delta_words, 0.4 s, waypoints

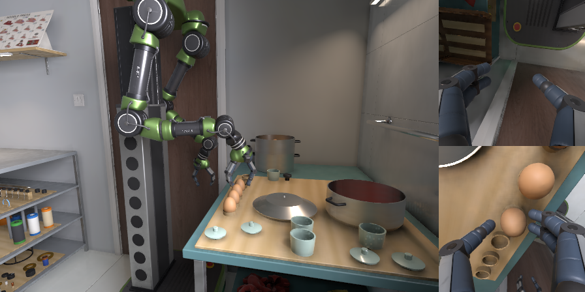R 79 314 924, -3 100 -1, -96 -3 -28, 50, tips 0 -34 145, 12 33 147, -12 32 147. L -90 452 1330, 14 99 -3, -96 15 23, 64, tips 0 41 145, 12 -40 146, -12 -40 146. Base. Camera 1163, 0 18 98, 100 1 0

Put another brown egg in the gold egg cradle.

R right 0 close 15t500507500i500491500m500492500 L down 1 close 1t500499500i500500500m500500500
